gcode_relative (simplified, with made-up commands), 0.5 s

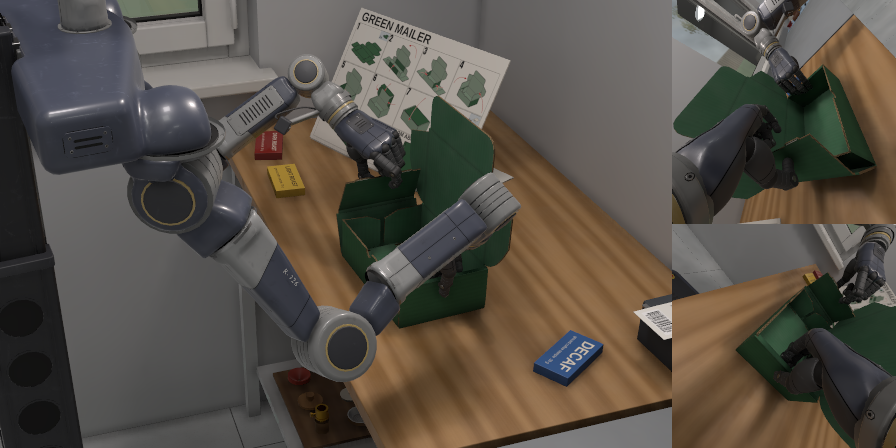R 517 -126 862, 14 3 -99, -15 99 1, 3, tips 16 39 124, 20 58 126, 5 56 125, -13 53 122, -28 53 110. L 527 97 930, 33 -20 -92, -21 94 -27, 28, tips 16 -17 106, 16 -77 107, 6 -44 74, -10 -40 66, -22 -39 60. Base. Camera -191 -1319 1769, 35 79 -50, 91 -41 0

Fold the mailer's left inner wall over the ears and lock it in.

T1 G91 G1 X0.0 Y0.8 Z0.1 A0.0 B0.0 C0.0 S0.0
T1 M100 (thumb) -1.7 -1.0 0.1
T2 G91 G1 X-1.0 Y66.8 Z15.5 A1.0 B-0.7 C-0.1 S27.6
